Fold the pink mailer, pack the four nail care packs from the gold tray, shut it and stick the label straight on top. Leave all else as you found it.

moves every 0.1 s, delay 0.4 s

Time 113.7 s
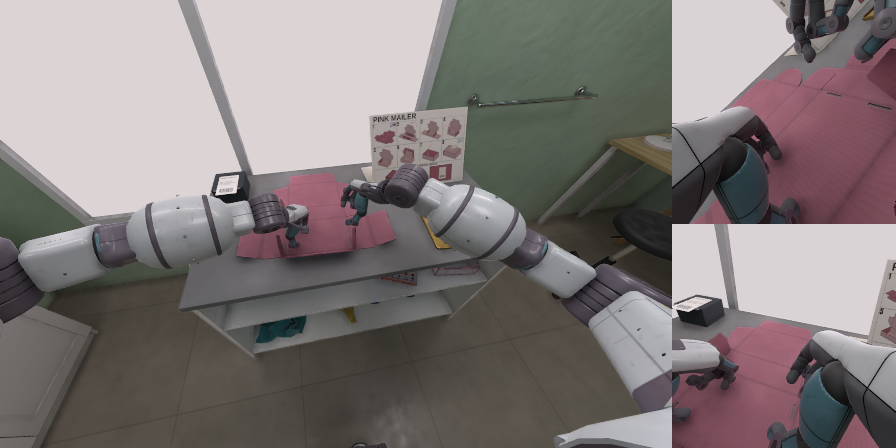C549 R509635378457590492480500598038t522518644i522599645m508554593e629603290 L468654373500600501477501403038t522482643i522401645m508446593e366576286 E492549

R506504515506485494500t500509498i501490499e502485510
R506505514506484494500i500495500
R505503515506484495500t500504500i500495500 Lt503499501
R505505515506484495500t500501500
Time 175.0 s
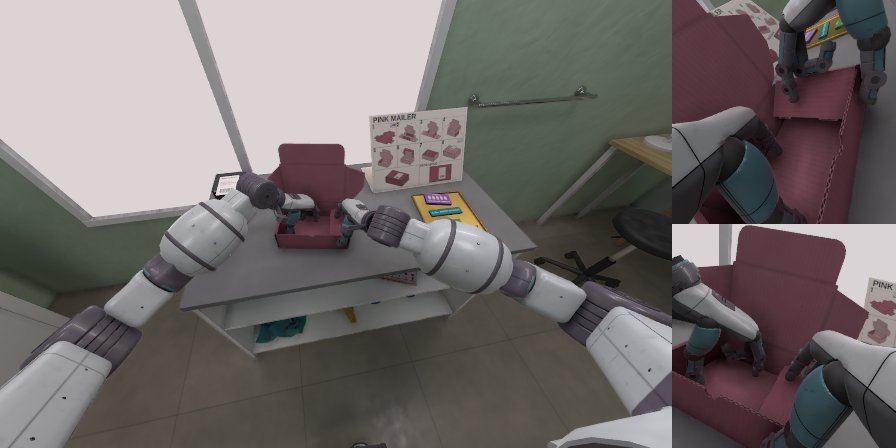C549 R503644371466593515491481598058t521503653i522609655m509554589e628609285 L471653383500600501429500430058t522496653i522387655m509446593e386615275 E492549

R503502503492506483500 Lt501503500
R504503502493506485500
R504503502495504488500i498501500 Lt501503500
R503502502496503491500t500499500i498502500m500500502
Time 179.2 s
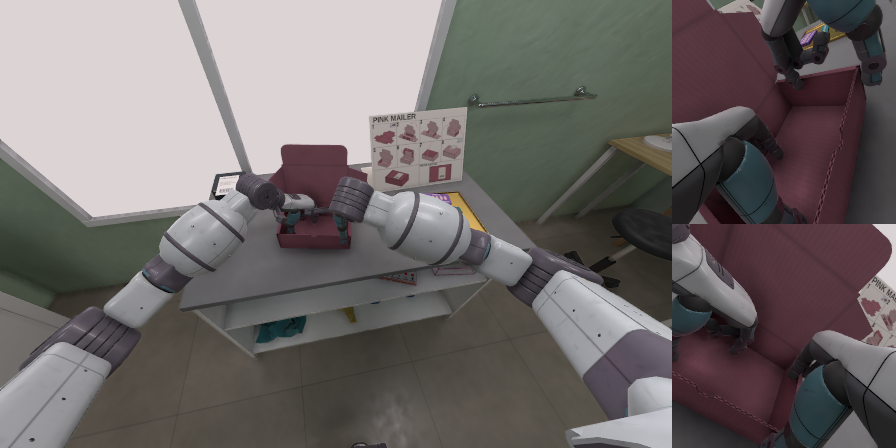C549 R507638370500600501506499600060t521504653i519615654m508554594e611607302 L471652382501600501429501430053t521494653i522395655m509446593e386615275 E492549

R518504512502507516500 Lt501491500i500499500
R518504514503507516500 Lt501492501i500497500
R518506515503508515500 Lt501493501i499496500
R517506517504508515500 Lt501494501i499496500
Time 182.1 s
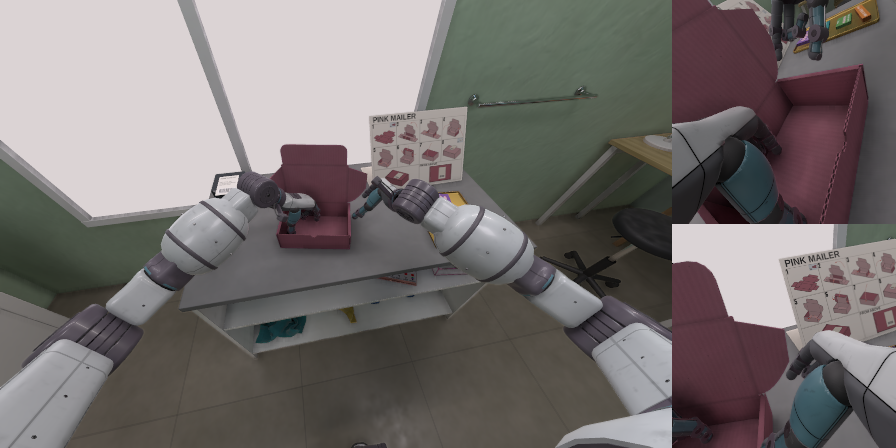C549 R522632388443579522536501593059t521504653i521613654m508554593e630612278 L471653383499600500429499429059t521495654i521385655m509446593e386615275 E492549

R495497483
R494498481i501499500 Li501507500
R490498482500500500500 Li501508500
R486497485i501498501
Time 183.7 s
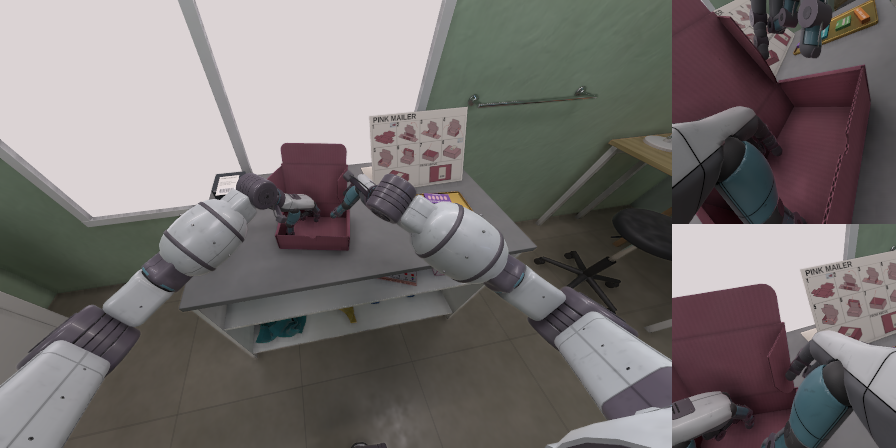C549 R506623378443579522537500593058t521504653i522611655m509555593e621617284 L471653383501600501429501430062t521500653i522388655m509446593e385614275 E492549

R501504489i499500500e506499492 Lt503495501
Ri498502500 Lt503495502
Lt503494501
Ri499502500
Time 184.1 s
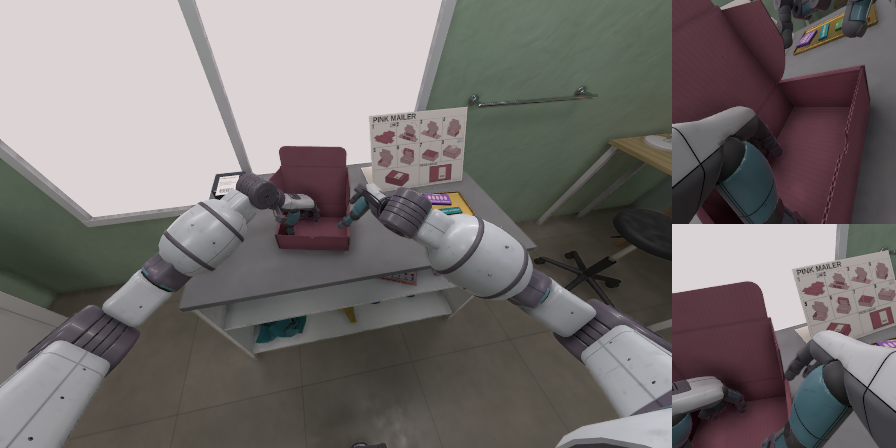C549 R511623369443579523537500593058t521504653i523610655m509555593e627615278 L471653383501600501429501430061t521499653i521388655m509446593e385614275 E492549

Lt503494501
hold
R500503503 Lt503493501i500503500
R501503504
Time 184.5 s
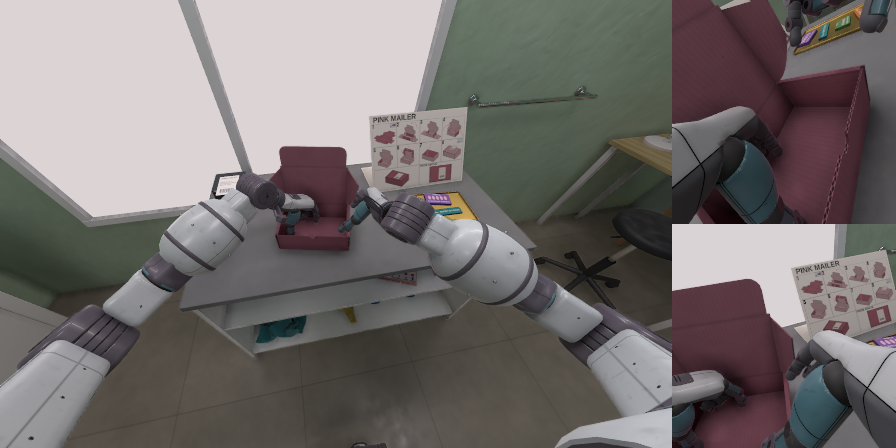C549 R511624366443579522536500593059t521504653i521612655m509555593e629615276 L471653383501600501429501430061t521498653i521388655m509446593e385614275 E492549

hold
Lt503492501
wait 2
R505503501499497499500t500496500i500503500 L498522499
R512503499499494497500t500493500i500507500 L498517499
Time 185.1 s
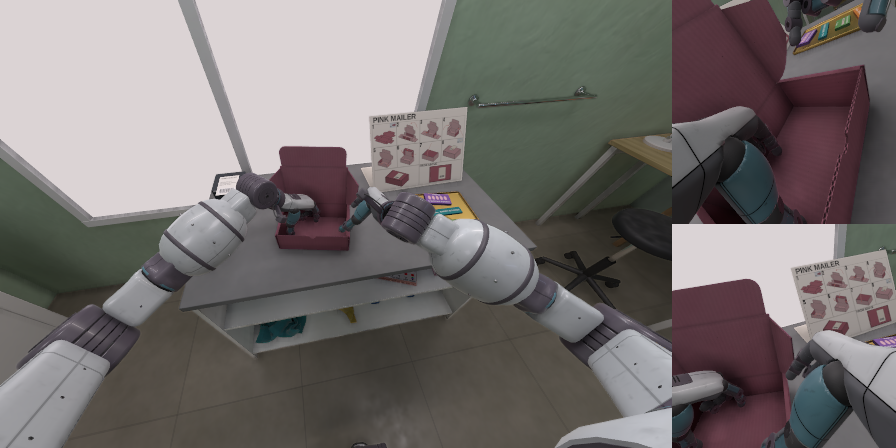C549 R511624366443579522536500593059t521504653i521612655m509555593e629615276 L471653382500600500429500430061t521498653i521387655m509446593e385614275 E492549

R522503497499490495500t500490500i500510500 L498508499t503492500
R529503494499487493500t500491500i500509499 L499497499t503492500i501504500
R533502492499485492500e540455489 L500481500
R533502490498484492500 L501466499t499501500i500501500
R534502491498483492500 L499460496t498505500i500498500
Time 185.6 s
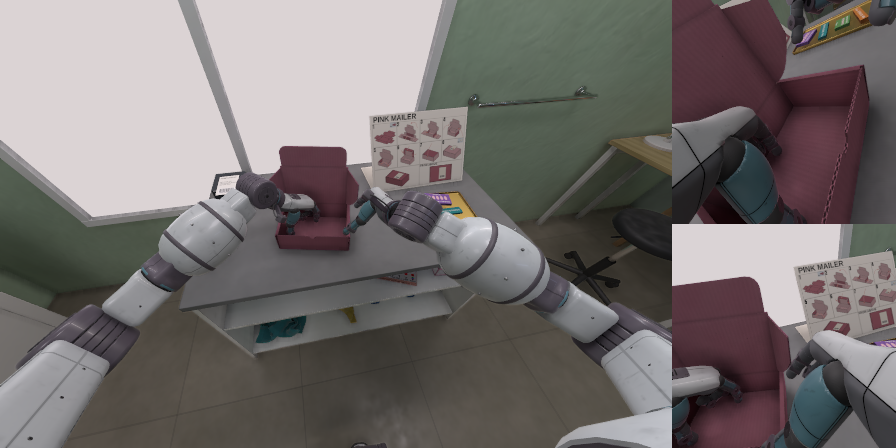C549 R515624365444581518530500595067t521499653i521618655m509555593e633612274 L471653382500600500429500430060t521497654i521387655m509446593e385614274 E492549

R533504495499483493500 L495463492500500499500t497506500i499497500
R530506505501484493500 L484472484499499498500
R527507514503484494500 L472483476499497497500
R525507520504484494500 L464489473499495496500
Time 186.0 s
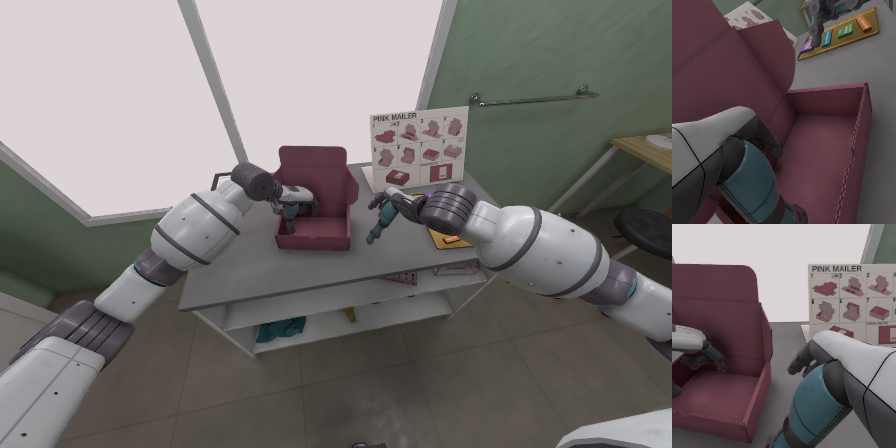C549 R529625360451587505508499600078t521491653i521625654m509555593e648595269 L471642381500600500429500429052t524491654i522390655m509446593e384612275 E492549

R524507523505484494500 L460490474499494495500
R524507524506484495500 L458487481499492493500
R524508524506484495500 L456485489500490493500
R525507525506484495500 L454482495500488493500
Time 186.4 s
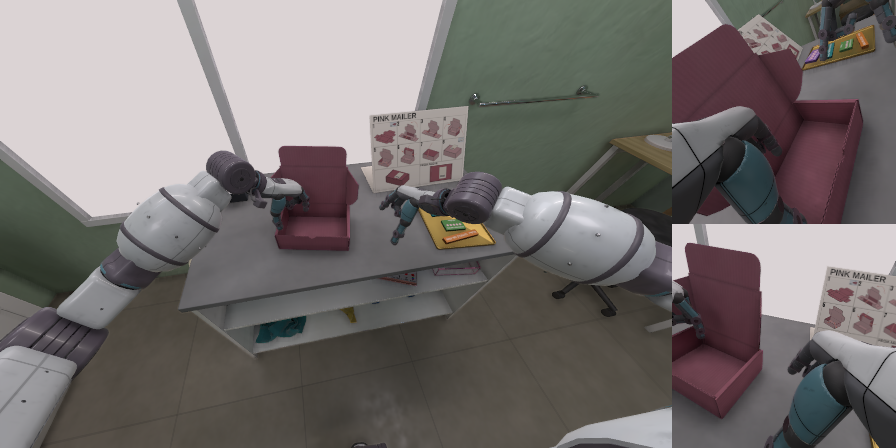C549 R543627363461592497484497599078t521491653i521625654m509555593e657580265 L462631373503600500432503427058t521496654i521388655m509446593e376608271 E492549

R524507524505484495500 L453482497500487492500
R524508524505484494500 L454482497501487492500e476485468
R524507524506484494500 L457483497501488493500
R524507524506484495500 L466486498501491494500
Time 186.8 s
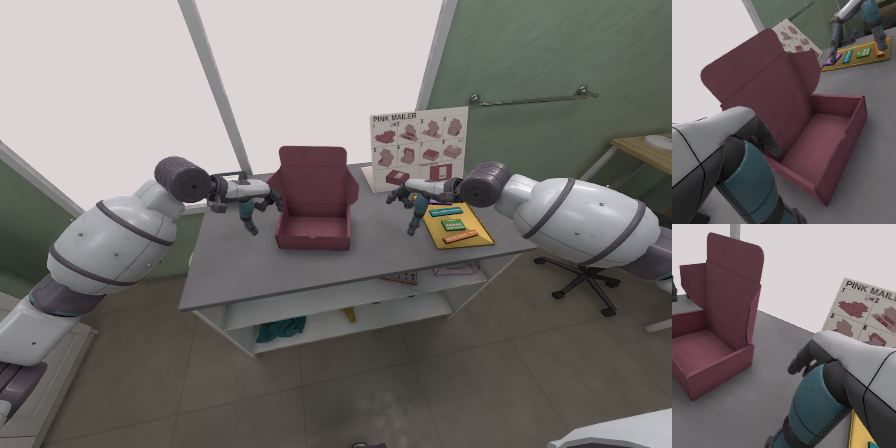C549 R554630373469595496460490591078t521491653i521625654m509555593e658576267 L444624366513599502442509419058t521496654i521388655m509446593e362605255 E492549

R524507524506484495500 L478492498501494496500
R524508524506484494500 L490497499
R525508524506484494500
R524507524506484494500 L500501501
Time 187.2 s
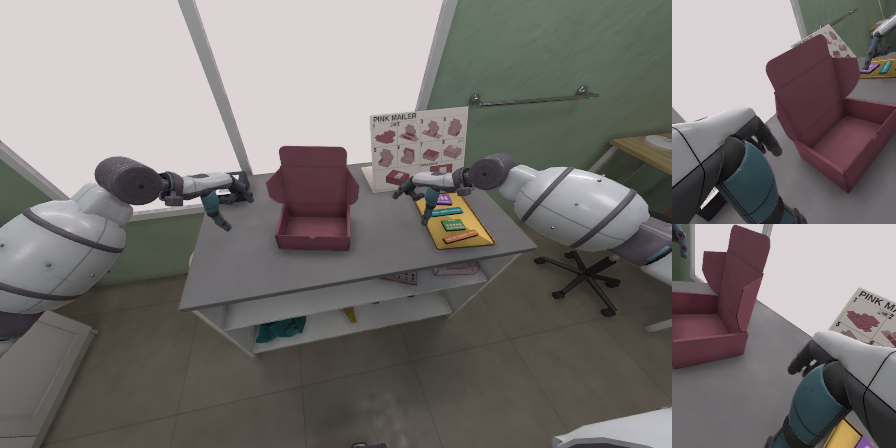C549 R566633385478598498436487576078t521491653i521625654m509555593e655577273 L424615365524597508461517409058t521496654i521388655m509446593e351598239 E492549

R524507524506484494500e486505519
R524506524506484494500
R524507523506484494500
R524507523506484494500
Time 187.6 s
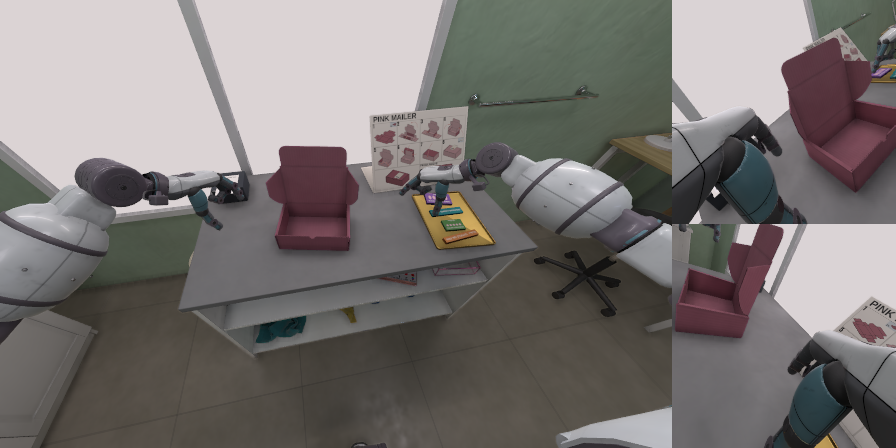C549 R576636395485599502421487560078t521491653i521625654m509555593e651580277 L421614364526596509464518409058t521496654i521388655m509446593e350597237 E492549

R524507524506484494500
R524507524506484494500
R524507524506485494500
R524506523506485493500
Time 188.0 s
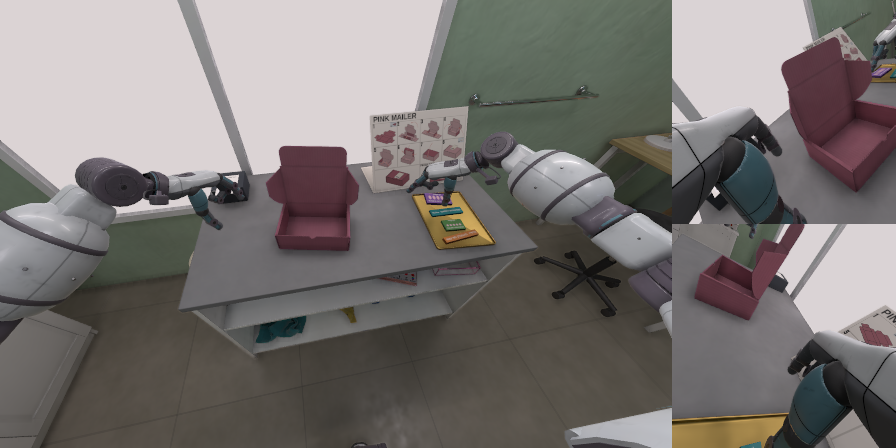C549 R588639406492599509407490535078t521491653i521625654m509555593e642584288 L421614364525596509464518409058t521496654i521388655m509446593e350597237 E492549

R523506522506486493500
R518505517504489495500
R512504512502492496500
R506502506501496497500
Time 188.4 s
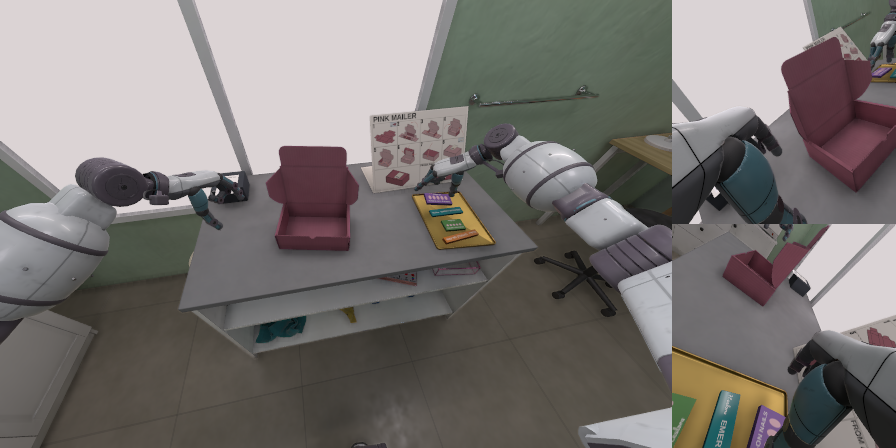C549 R598641416496599516401494514078t521491653i521625654m509555593e635584297 L421614364525596509464518409058t521496654i521388655m509446593e350597237 E492549

hold
hold
hold
hold
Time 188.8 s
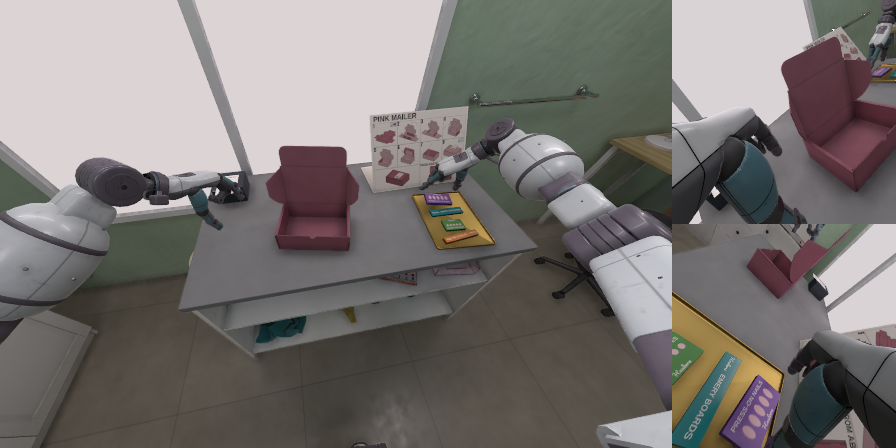C549 R605643423499598521400500498078t521491653i521625654m509555593e626581307 L421614364525596509464518409058t521496654i521388655m509446593e350597237 E492549

hold
R500500499 L500500499
R500499498 L500499497
R500499498 L501498497
hold
R501500500
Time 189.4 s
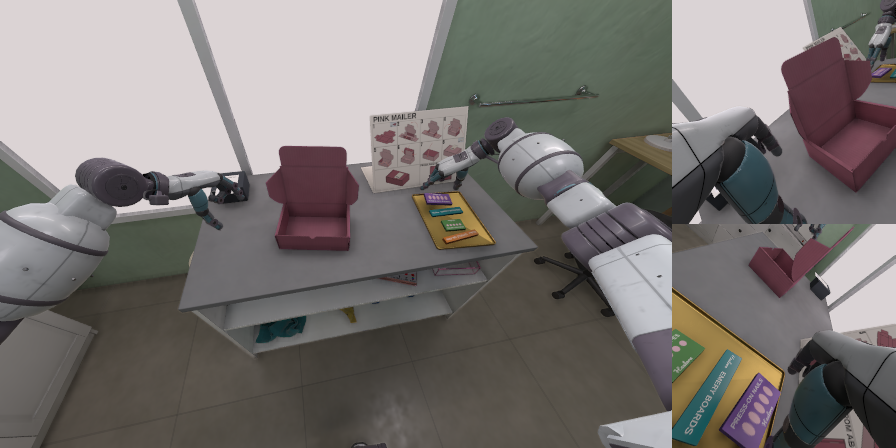C549 R605643423500598521400500498078t521491653i521625654m509555593e626581307 L421614364525596509464518409058t521496654i521388655m509446593e350597237 E492549

hold
Rt500501500i500499500
R500509497500503500500
R500520494500507500500e509508487
